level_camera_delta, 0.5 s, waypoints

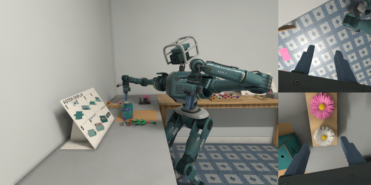R -142 321 1369, -1 100 1, 0 -1 100, 62. L 254 213 693, -10 99 11, 69 -1 72, 40. Base. Camera 416, -1 19 98, 100 4 0

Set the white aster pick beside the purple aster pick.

R500540500500500501500 L500500500500500500500 B500500500
